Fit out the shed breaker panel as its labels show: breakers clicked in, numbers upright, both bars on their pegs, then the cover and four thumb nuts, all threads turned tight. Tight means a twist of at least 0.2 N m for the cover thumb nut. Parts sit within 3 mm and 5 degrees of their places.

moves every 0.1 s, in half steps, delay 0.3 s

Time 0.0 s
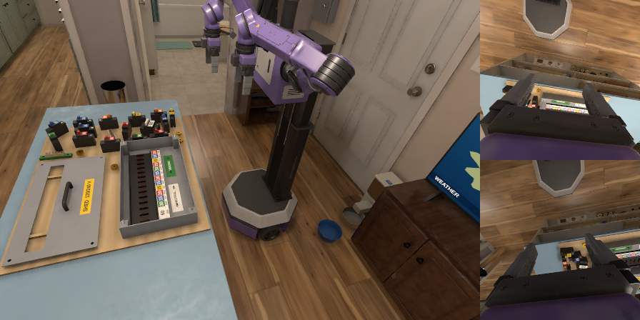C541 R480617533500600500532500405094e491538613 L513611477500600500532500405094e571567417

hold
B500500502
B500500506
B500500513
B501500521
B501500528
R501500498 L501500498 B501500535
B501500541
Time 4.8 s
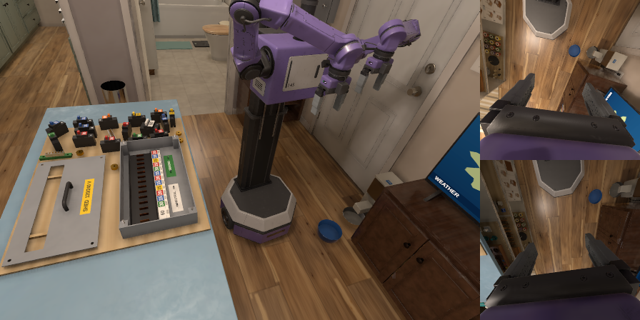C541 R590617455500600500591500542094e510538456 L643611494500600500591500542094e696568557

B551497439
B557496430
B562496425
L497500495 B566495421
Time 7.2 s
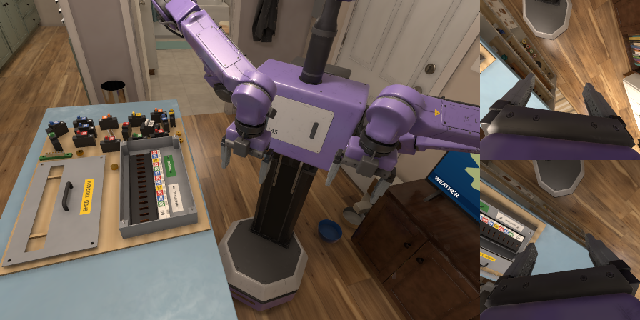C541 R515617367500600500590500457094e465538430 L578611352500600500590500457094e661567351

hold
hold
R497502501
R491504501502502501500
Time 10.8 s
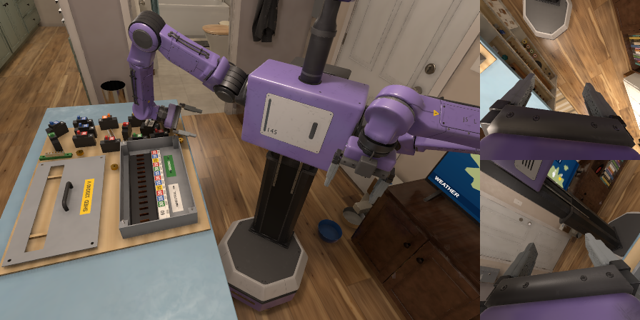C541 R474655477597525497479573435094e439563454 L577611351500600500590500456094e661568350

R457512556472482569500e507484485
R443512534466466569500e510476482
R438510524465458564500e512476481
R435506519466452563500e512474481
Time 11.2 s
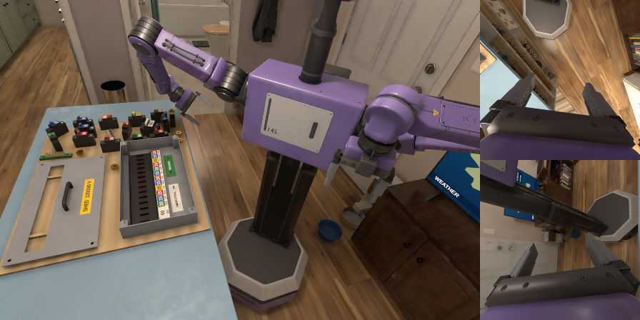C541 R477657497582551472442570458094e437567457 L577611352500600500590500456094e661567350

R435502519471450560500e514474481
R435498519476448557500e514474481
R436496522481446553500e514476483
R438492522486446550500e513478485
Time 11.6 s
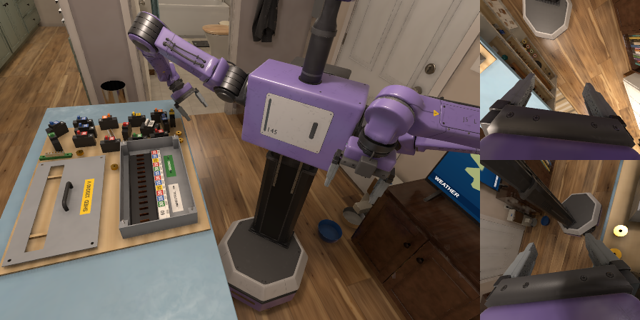C541 R467659503562574475434533432094e439563454 L577611351500600500590500456094e661567350

R440488523489448547500e513478485
R444484524493450542500e512480487
R448482525496450539500e512482487
R452480525499454535500e512482487
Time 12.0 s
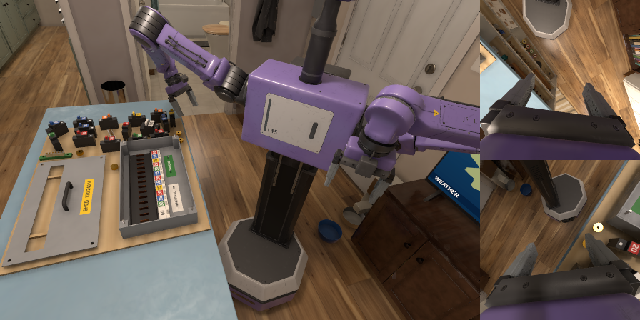C541 R456658506542589481454503411094e441558451 L577611351500600500590500456094e661567350

R455480523502456532500e512484489
R460480521506460529500e512484489
R464480520507464525500e511486491
R469480519506468521500e511488493
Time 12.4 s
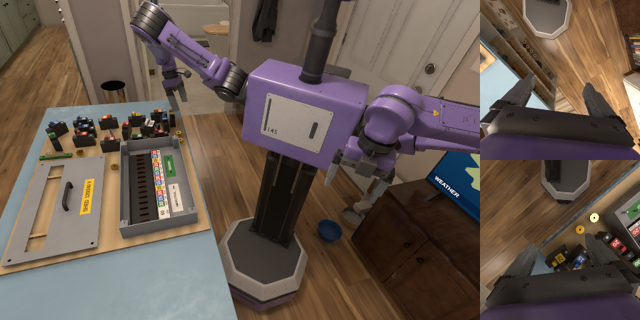C541 R446655511523596488483492402094e443555449 L577611351500600500590500456094e661567350

R474482517507472517500e508490494
R476484516506476514500e506492494
R481486513507480513500e506494495
R484488510505484510500e505496497
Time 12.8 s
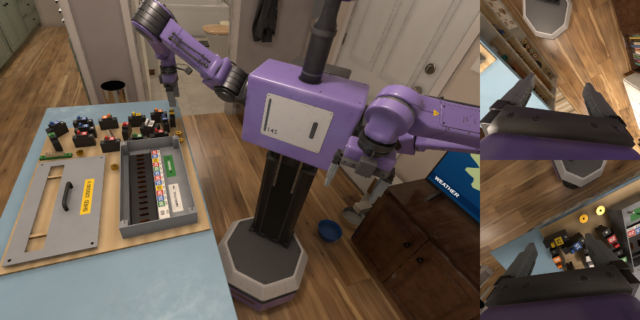C541 R439652514510599495507494400094e445552447 L577611351500600500590500456094e661567350

R489492507504488508500e505496497
R492494504503492505500
hold
hold
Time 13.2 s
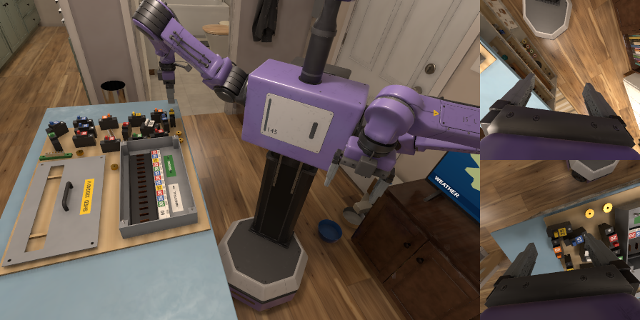C541 R436649517502600499521499402094e446551446 L577611351500600500590500456094e661567350

hold
R501526498500500500464
R501550498
R503568499
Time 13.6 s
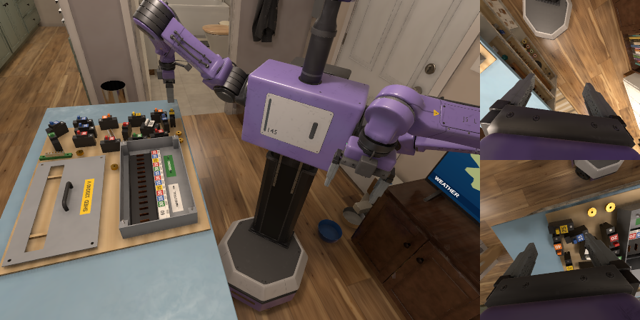C541 R435649517500600500524500403094e447551446 L577611351500600500590500456094e661568350

R502564501498502499500
R500542500
R500520500
hold
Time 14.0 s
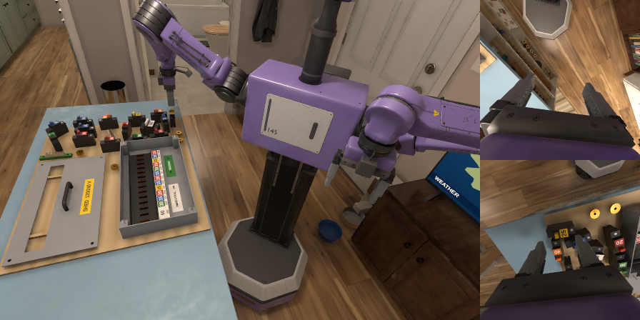C541 R435657517500600500524500403058e445553449 L577611351500600500590500456094e661568350

hold
hold
hold
hold
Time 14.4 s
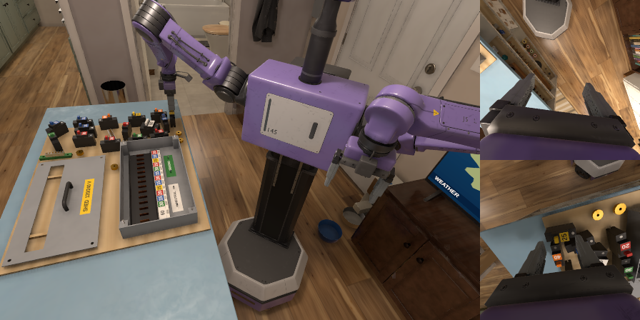C541 R435661517500600499523499403058e444555452 L577611351500600500590500456094e661568350

R499526497500498500500
R499552496e483524515
R499566496
R501558498
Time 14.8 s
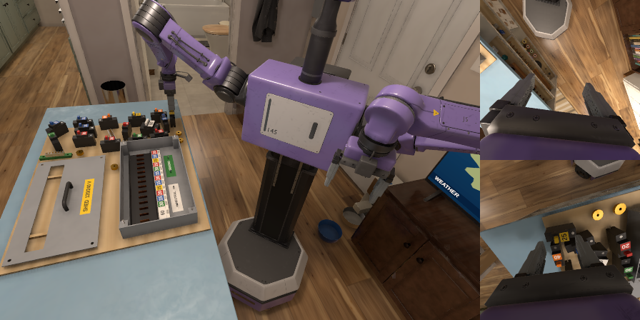C541 R435661517500600499523499403058e444555452 L577611351500600500590500456094e661568350

R500536500
R502516501502500501500
hold
R501500498500500500460
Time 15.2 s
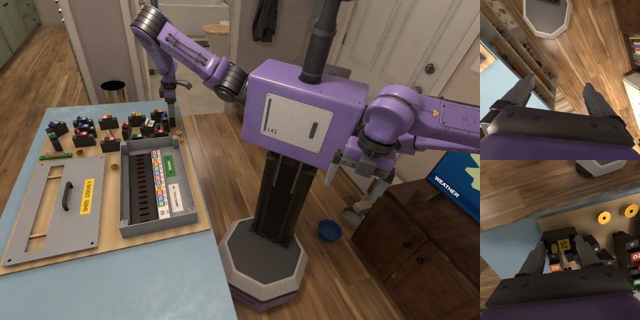C541 R435671517500600499524499403058e441559455 L577611351500600500590500456094e661567350

R500500500500500500460
R498500499500500500460
hold
R500494500
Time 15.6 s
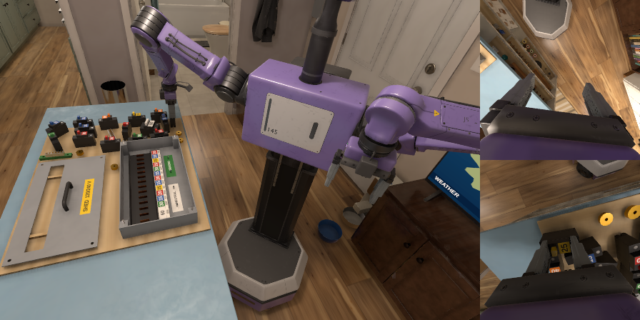C541 R435672516500600500524500403039e440560456 L578611351500600500590500456094e661567350

R500468500
R500434500
R500392500
R502364492500496500500e539450437
R501370458500482500500e550448415
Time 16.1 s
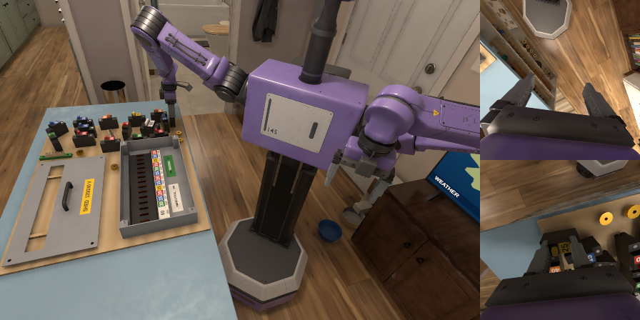C541 R435671517500600500524500403039e441559455 L577611351500600500590500456094e661567350

R498398413500464500500e560452395
R495442370498448499500e570458384
R494474345498438499500e579468382
R496494335499434497500e588478387
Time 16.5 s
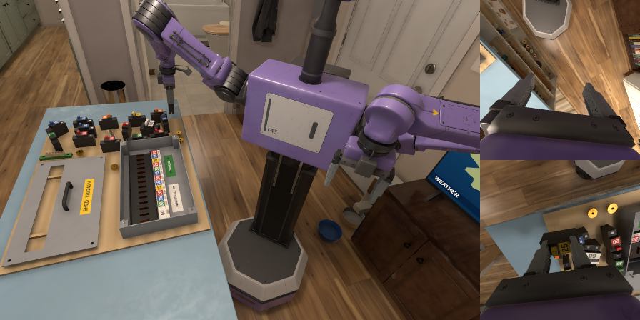C541 R435650515500600500527501404039e447550445 L577611352500600500590500456094e661567350

R496500333499432497500e598484395
R496502335498432499500e605488405
R496500333498432499500e610494417
R496500333498432499500e612498431
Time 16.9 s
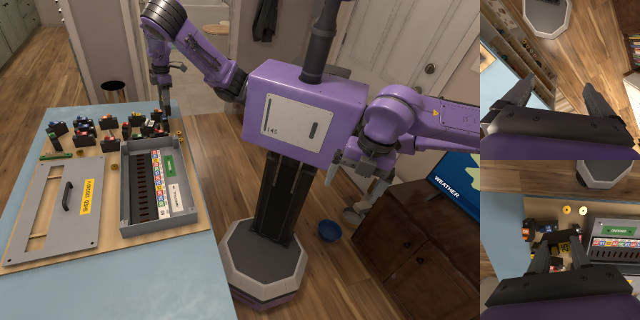C541 R434643491500600500557501418039e460544424 L577611351500600500590500456094e661567350

R496500333498432499500e610502443
R496500333498430499500e602504457
R496500333498430499500e588490486
R496500333498430499500e569470520
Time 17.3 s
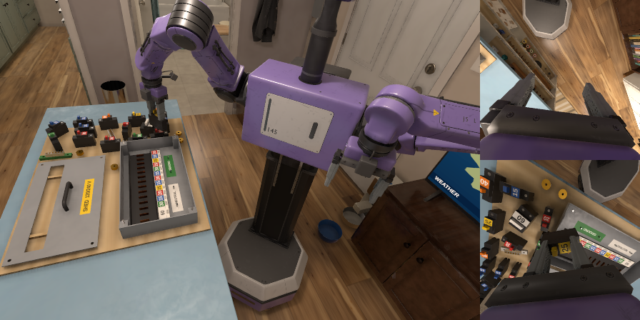C541 R433643462500600501585500448039e479543408 L577611351500600500590500456094e661567350

R496500335498432499500e542456547
R494502334496434501500e517462547
R494506341496436501500e496476532
R494522372496448501500
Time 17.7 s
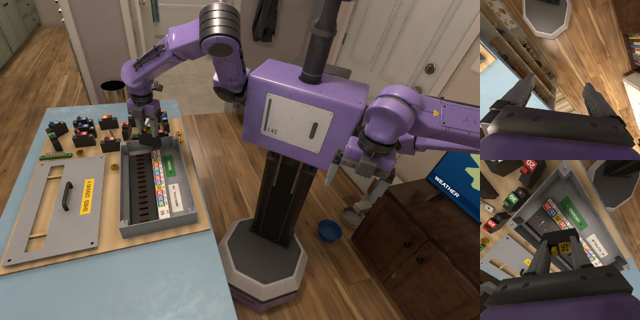C541 R432644433501600501599500487039e496542403 L577611351500600500590500456094e661567350

R497534411497464501500
R500532454498482499500
hold
R499504496
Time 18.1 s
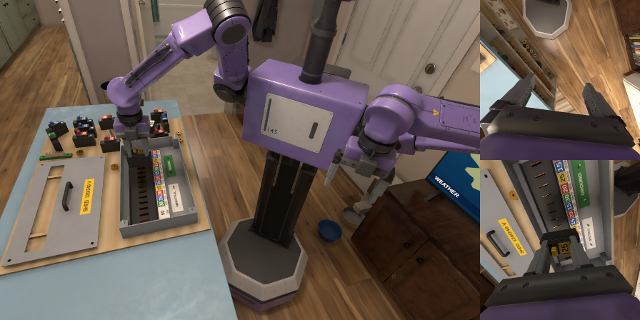C541 R431645407500600501597500524039e497538409 L577611351500600500590500456094e661567350

hold
hold
hold
hold
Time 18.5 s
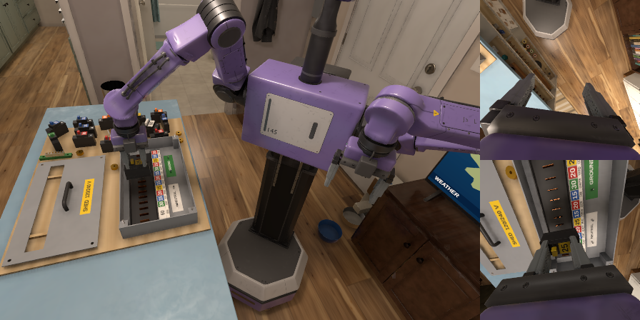C541 R431649401500600500595500532039e495539407 L577611351500600500590500456094e661567350

hold
hold
R499512502
R499528504499500502500
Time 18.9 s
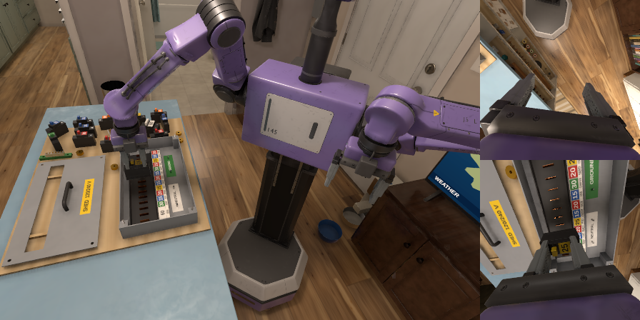C541 R431649401500600500595500532039e494539407 L577611351500600500590500456094e661567350

R499550504
R499562502
R499568502
R500566500e460530481
R500556500
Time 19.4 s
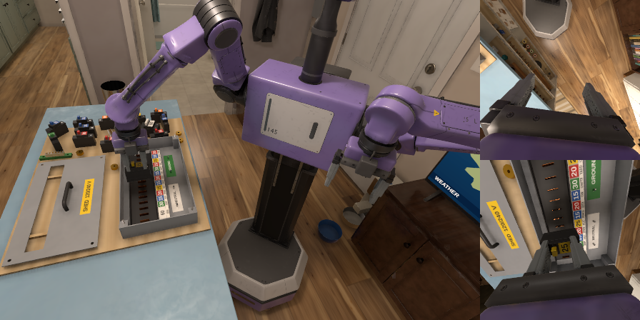C541 R431653401500600500595500532039e492540407 L578611351500600500590500456094e661567350

R500546500
R500536500
R499530502
R500526500
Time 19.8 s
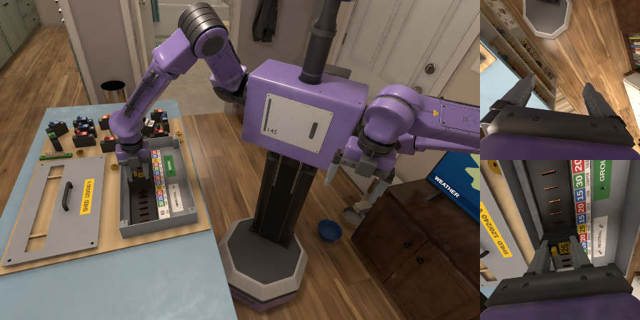C541 R431665401500600500595500532039e484545404 L577611351500600500590500456094e661568350

R500522500
R500522500
hold
hold
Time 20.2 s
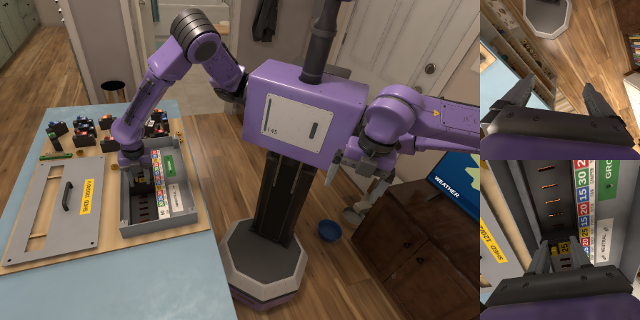C541 R431670401500600500595500532039e481548403 L578611351500600500590500456094e661567350

R500512500
R499504502500500500519
R500500500
hold
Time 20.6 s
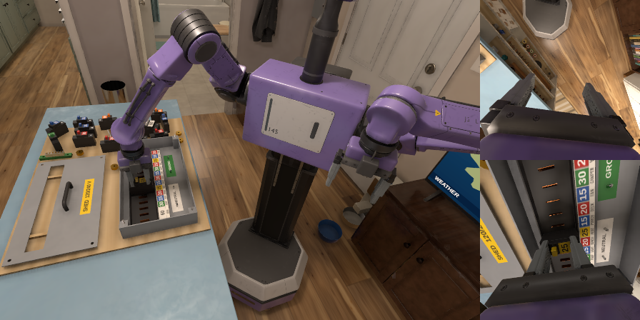C541 R431670401500600500595500532039e480548402 L578611352500600500590500456094e661567350

R504496501
R504488501
R500464500
R499440504500504500500e543474509
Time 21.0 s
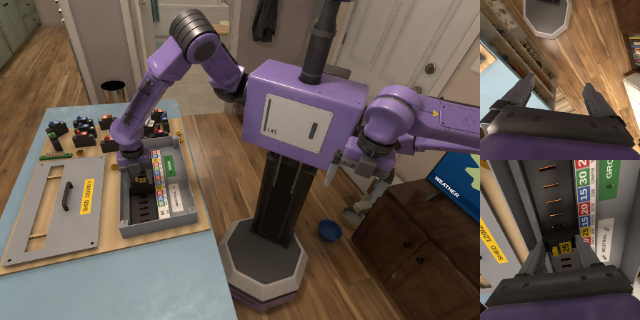C541 R431670401500600500595500532059e481548403 L577611351500600500590500456094e661568350

R499424523500526500500e552468514
R500424546500552500500e551470516
R500446567500576500500e529480513
R498474579500588500500e510492507
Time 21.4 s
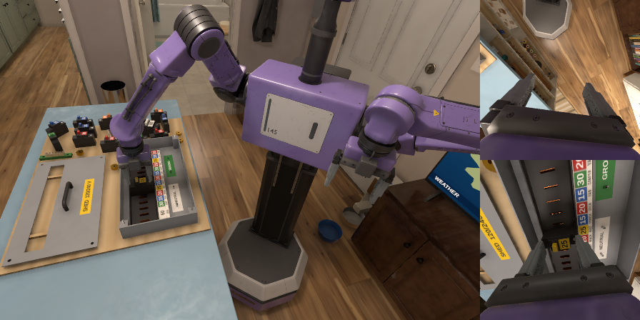C541 R431665401500600500595500532058e484545404 L577611351500600500590500456094e661567350

R496496585500596500500e493500502
R494502584500598500500e485502501
R496502585501598498500e479504502
R498500585501596498500e476504503
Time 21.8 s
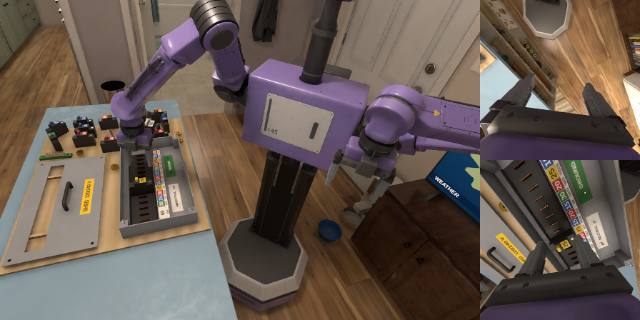C541 R431655411499600500600501493058e491541406 L578611351500600500590500456094e661567350

R500500586500596500500e474506502
R499500584500596500500e470506503
R498502585500598500500e465508506
R496502585501598498500e460510508
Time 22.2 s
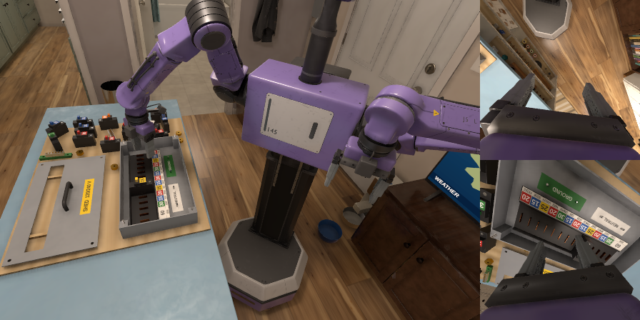C541 R430655426500600500579500438058e487541407 L577611351500600500590500456094e661567350

R496500585500598500500e459510510
R498500585500596500500e457510511
R498500585502596501500
R498500585503596499500
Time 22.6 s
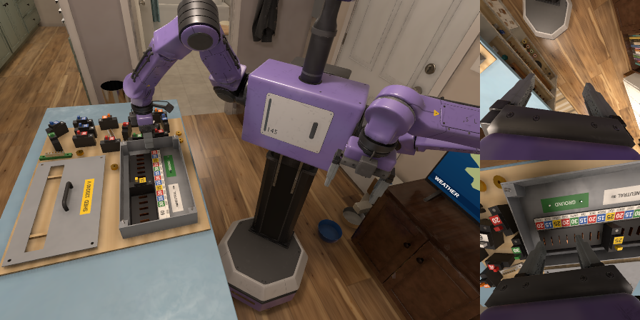C541 R430655441500600499530499405058e481542408 L577611351500600500590500456094e661567350

R496500585501598498500
R498500585500598500500e446516525
R499504584500596500500e446520525
R498508579502590501500
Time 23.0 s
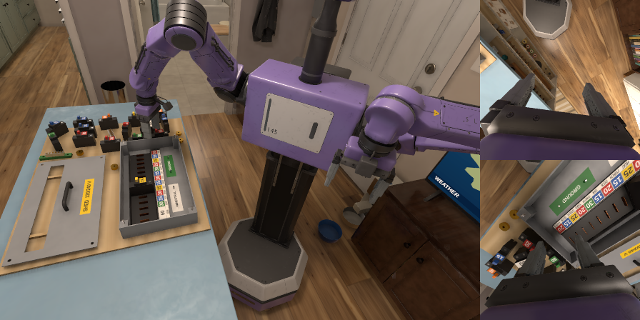C541 R429655456500600500472500404058e473544411 L577611351500600500590500456094e661567350

R499522563502572501500
R499534544502552501500
R499530523500528500500
hold
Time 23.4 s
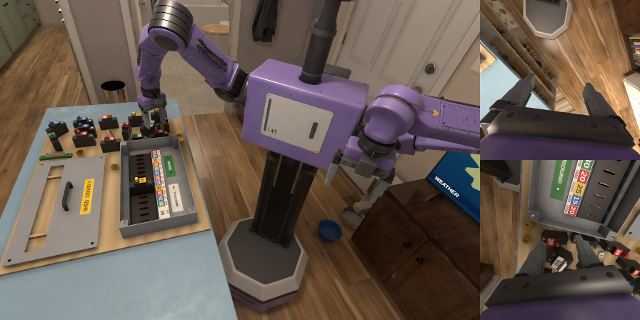C541 R429655471500600499423500436058e463547416 L577611351500600500590500456094e661568350

R499504502
hold
hold
hold
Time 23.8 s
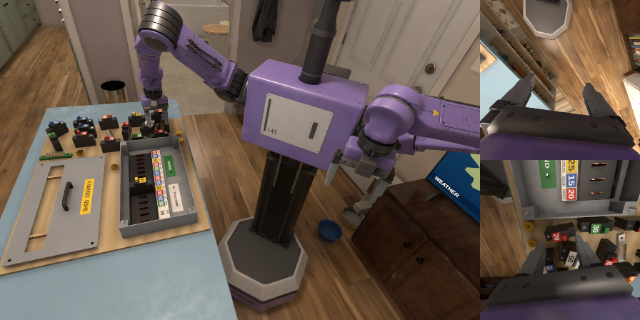C541 R429660476500600500410500456058e457549421 L577611351500600500590500456094e661568350

hold
R501528496
R502554492500498500500e471522512
R504570493
R501560496
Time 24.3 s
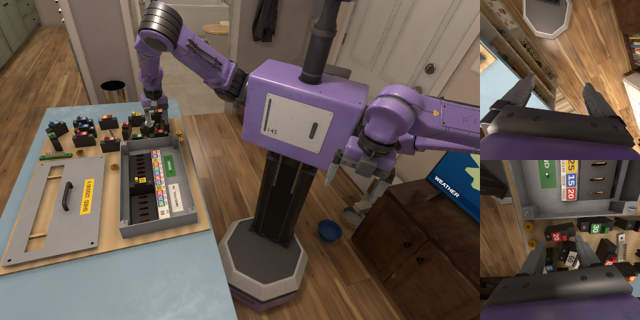C541 R429660476500600500410500456058e457549421 L577611351500600500590500456094e661567350

R501538498
hold
hold
R501500498500500500460
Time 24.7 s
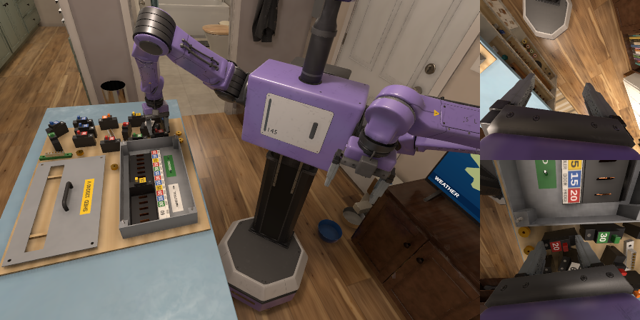C541 R429670475500600500411500455058e452553424 L577611351500600500590500456094e661567350

R500500500500500500460
R498500499500500500460
R500500500500500500490
R500500500500500500490
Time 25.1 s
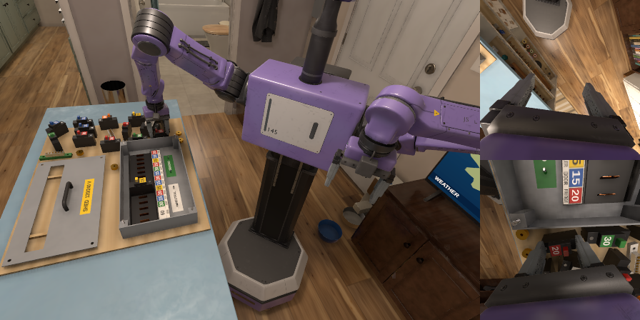C541 R429672475500600500411500455054e451554424 L578611351500600500590500456094e661567350

R500500500500500500490e500486519
Re504474539
Re506464554
R499498502e510466556
R499478502e520466529
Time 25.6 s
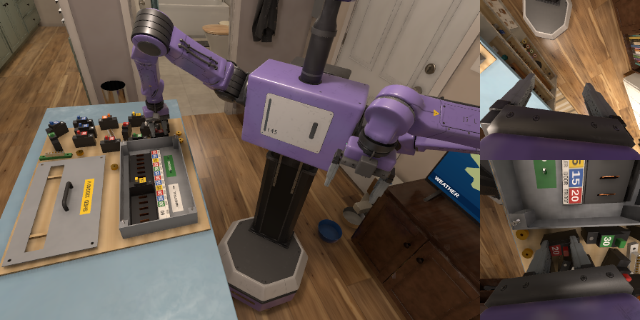C541 R429672475500600500411500455039e451554425 L577611351500600500590500456094e661567350

R499448502
R500404500
R501372496
R501368469
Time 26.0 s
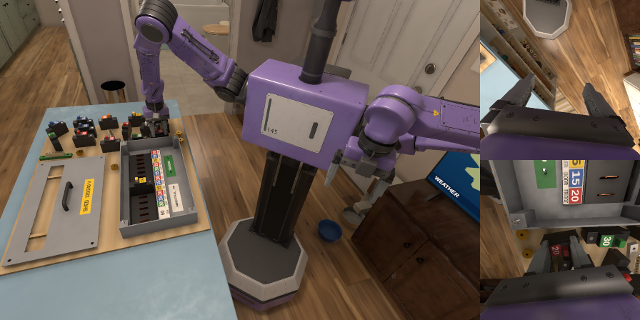C541 R429672475500600500411500455039e452548433 L577611351500600500590500456094e661567350

R504386434500502500500e606476416
R507428393500504500500e606492412
R508464362501506498500e602506415
R509490346499508497500e596514428
